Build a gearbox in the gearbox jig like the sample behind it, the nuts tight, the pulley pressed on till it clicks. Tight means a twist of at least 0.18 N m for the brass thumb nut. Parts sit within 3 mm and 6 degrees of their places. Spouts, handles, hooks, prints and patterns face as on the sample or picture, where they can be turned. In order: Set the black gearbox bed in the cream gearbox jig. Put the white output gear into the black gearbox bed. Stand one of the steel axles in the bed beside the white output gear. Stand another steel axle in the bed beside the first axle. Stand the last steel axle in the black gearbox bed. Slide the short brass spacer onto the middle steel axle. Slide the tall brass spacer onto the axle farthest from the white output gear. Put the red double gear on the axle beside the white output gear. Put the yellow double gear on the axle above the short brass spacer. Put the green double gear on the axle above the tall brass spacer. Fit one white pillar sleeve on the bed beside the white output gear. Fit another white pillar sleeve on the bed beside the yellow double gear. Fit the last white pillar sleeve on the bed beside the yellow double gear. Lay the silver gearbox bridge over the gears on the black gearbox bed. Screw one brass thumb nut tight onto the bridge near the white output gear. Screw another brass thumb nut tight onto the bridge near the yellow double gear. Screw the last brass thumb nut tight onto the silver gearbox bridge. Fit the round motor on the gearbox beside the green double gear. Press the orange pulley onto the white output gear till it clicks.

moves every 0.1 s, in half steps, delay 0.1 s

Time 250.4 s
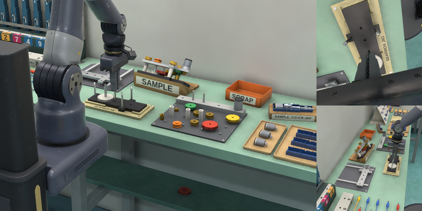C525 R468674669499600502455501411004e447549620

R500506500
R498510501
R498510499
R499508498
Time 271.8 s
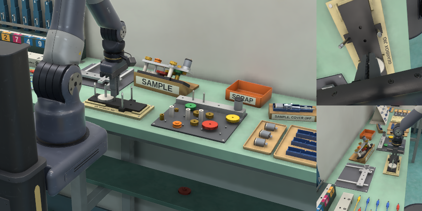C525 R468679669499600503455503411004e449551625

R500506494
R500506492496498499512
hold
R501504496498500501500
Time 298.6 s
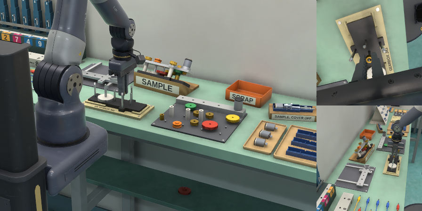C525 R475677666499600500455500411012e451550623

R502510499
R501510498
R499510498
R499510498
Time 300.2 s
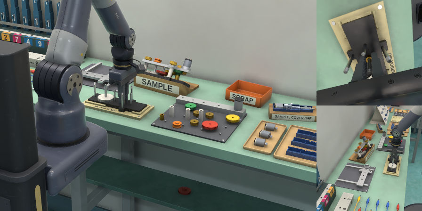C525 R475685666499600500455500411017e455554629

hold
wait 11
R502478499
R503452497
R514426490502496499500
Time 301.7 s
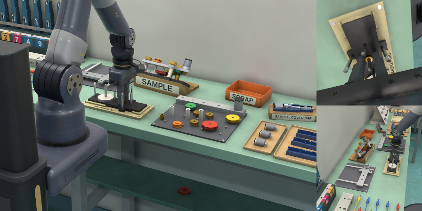C525 R475684666499600500455500411022e454553628

R528414480502494499500
R552430463500492500500
R571460450498490501506
R582494444498488501500
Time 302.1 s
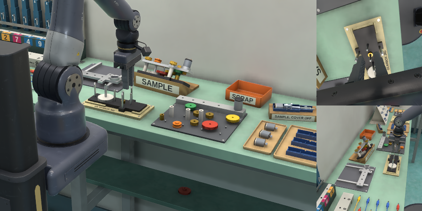C525 R481668662500600501459501409022e448548614

R582522443499488498500
R580542445499490498500
R571552450500490500500
R557556460500490500500
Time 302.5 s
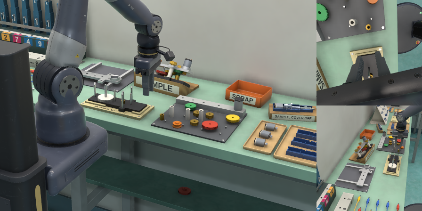C525 R499670650500600501467501406028e456549613

R540550472498492499500
R521536484
R509522494
R501510498
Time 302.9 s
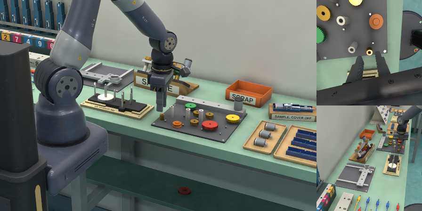C525 R508680644499600500472500404028e467553616

hold
hold
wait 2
R499506498
R499514498
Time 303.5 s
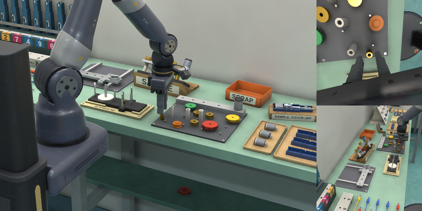C525 R509682644500600500472500404028e468554617

R500526500
R500532500
R500522500
R499510498
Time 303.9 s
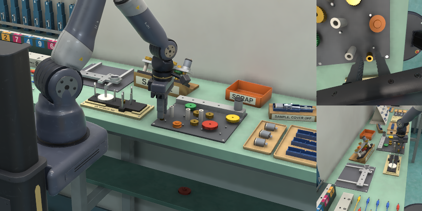C525 R509687644500600500472500404028e472556619

hold
hold
R499498498502500499472
hold
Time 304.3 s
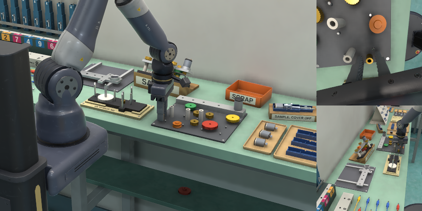C525 R509688644500600500472500404028e473557620

R500500500500500500500
hold
hold
hold
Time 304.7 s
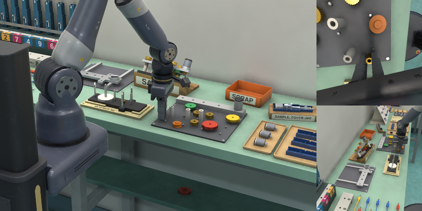C525 R509688644500600501472501404013e473557620

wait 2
R488484508500504500500
R472466518500508500500
R453452533500510500500
R438446546500512500500
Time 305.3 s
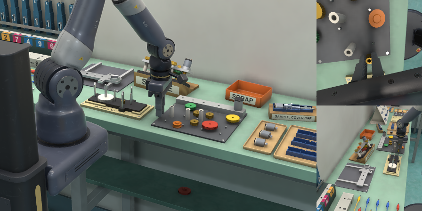C525 R506684646500600501469501405013e469555619

R429444552500514500500
R429450552501514502500
R438462546501512502500
R454474535501510502500
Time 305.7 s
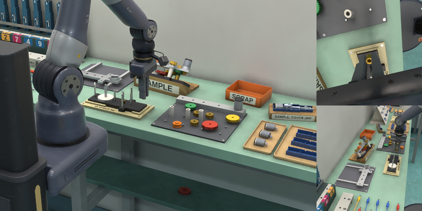C525 R491673656500600500460500408013e455550616

R469488523
R482498511
R493502504
hold
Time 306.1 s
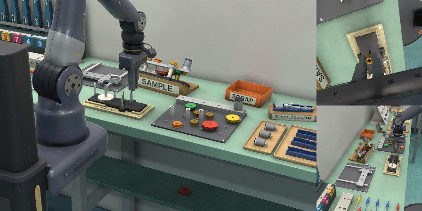C525 R484670662500600500456500410013e450549616

hold
hold
R500500500
R496504501
R493506504
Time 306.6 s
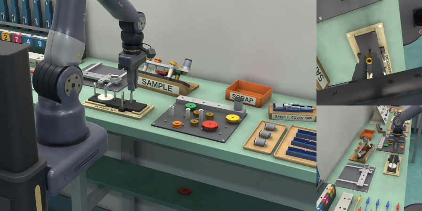C525 R483670662499600500456500410013e451549616

R492508502
R496508501
R498506501
R500506500
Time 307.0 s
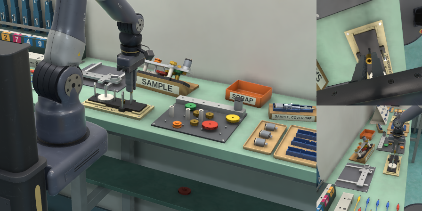C525 R482672663499600500456500410013e451549618

R499506498
R499508498
R499510498
R500510500
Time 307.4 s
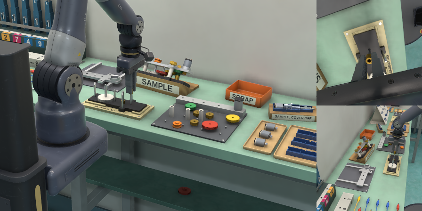C525 R482673663499600500456500410013e452549619

R500510500
R500510500
R499512498
R499512498
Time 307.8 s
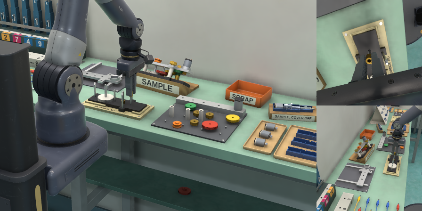C525 R482676663499600500456500410013e453550620

R502510499
R500510500
R499510498
R499510498
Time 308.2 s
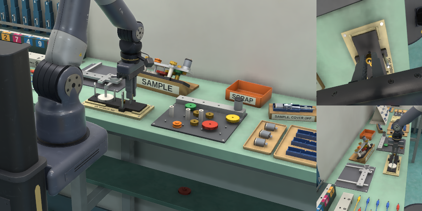C525 R482678663499600500456500410013e454551622

R499510498
R500512500
R500512500
R500510500
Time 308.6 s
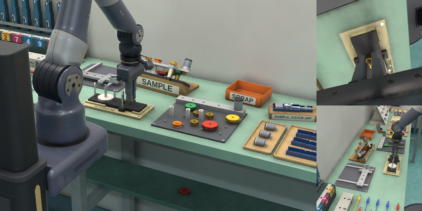C525 R482681663499600500456500410013e456552624

R499510498
R499510498
R499508498
hold
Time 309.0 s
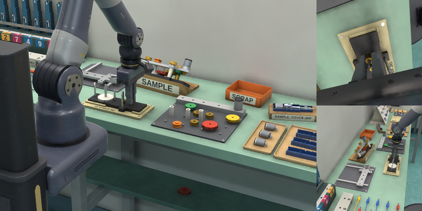C525 R482683663499600500456500410013e457553626

hold
R502502499500500500510
hold
hold
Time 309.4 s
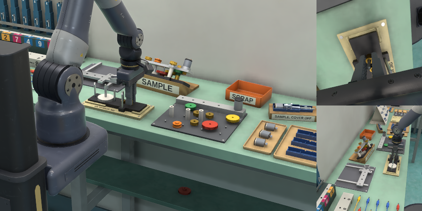C525 R482684663500600500456500410018e457553626

R499498498
hold
hold
hold
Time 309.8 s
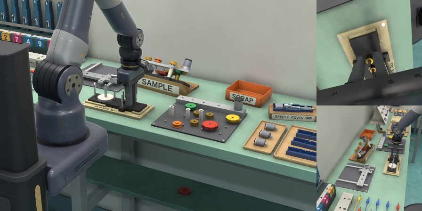C525 R482684663500600500456500410023e457553626

R514488492
R532476481
R556472468
R576474459
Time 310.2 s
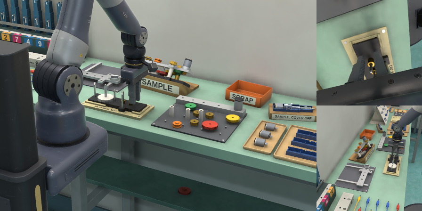C525 R487681660499600500456500410023e457552624

R583478455
R586482452500500500540
R584486452499500498540
R586488452499500498538
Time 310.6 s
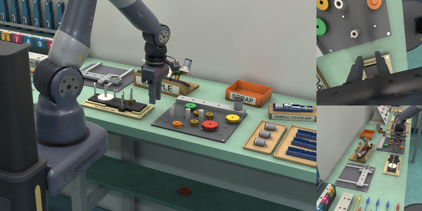C525 R505676651499600501456501410032e463552618

R586492452
R588494451
R588498451
R587502454
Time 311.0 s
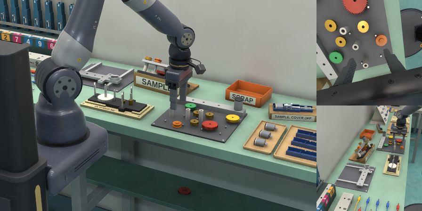C525 R524675640500600501456501410066e471554614

R585508454
R581514455
R567522463
R547528473
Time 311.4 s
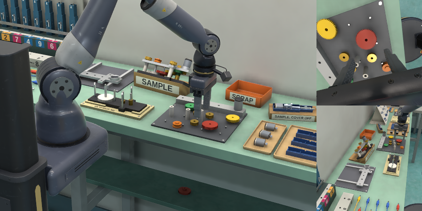C525 R542677631500600501456501410066e483560611

R523524485
R509516495
R502508499
hold
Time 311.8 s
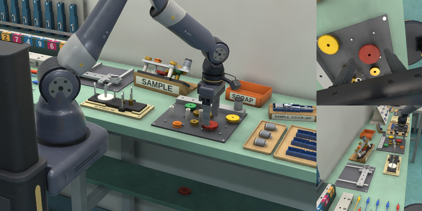C525 R547682628500600501456501410066e489564610

hold
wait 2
R496498501
hold
hold
